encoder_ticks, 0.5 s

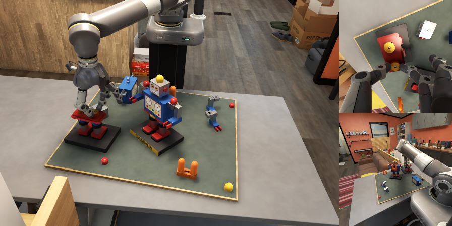R joints -10 68 -65 63 30 96 137, 725 -224 162, 0 0 -100, -86 52 0, 19, tips 0 -23 175, 30 95 176, 0 20 177, -30 95 176. Torso joints 788. Base. Camera 1499 43 752, -80 -1 -60, -4 100 5
1932,2817,1305,2765,2384,3138,3609,19,0,-23,175,30,95,176,0,20,177,-30,95,176,788,0,0,2048

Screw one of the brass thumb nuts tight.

1931,2816,1304,2766,2383,3138,3610,23,0,-25,175,30,95,176,0,22,177,-30,95,176,788,0,0,2048
